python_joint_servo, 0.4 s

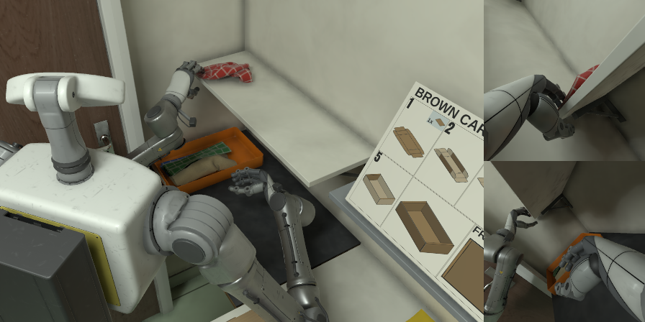R joints 2 36 -11 121 88 -43 36, 521 -137 152, -14 97 -21, 99 14 0, 33, tips 15 26 134, 25 75 135, 7 75 135, -11 76 131. L joints 34 13 -31 97 -50 -45 66, 760 77 334, 91 -1 -42, -42 1 -91, 44, tips 14 -21 134, 25 -82 136, 6 -82 136, -11 -81 132. Torso joints 737. Base. Camera -462 -523 1108, 72 27 -64, 34 -94 -1
right.servo_j([0.038, 0.626, -0.195, 2.116, 1.532, -0.758, 0.637])
right.gripper.move(0.033)
right.move_thumb(0.015, 0.026, 0.134)
right.move_index(0.025, 0.075, 0.135)
right.move_middle(0.007, 0.075, 0.135)
right.move_ring(-0.011, 0.076, 0.131)
left.servo_j([0.585, 0.226, -0.543, 1.700, -0.875, -0.791, 1.148])
left.gripper.move(0.044)
left.move_thumb(0.014, -0.021, 0.134)
left.move_index(0.025, -0.082, 0.136)
left.move_middle(0.006, -0.082, 0.136)
left.move_ring(-0.011, -0.081, 0.132)
torso.move(0.737)
base.move(0.000, 0.000, 0.000)

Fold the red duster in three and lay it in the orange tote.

right.servo_j([0.038, 0.626, -0.195, 2.116, 1.531, -0.758, 0.638])
right.move_index(0.025, 0.076, 0.135)
left.servo_j([0.566, 0.237, -0.542, 1.736, -0.861, -0.801, 1.130])
left.gripper.move(0.041)
left.move_thumb(0.014, -0.022, 0.134)
left.move_index(0.024, -0.079, 0.135)
left.move_middle(0.006, -0.079, 0.135)
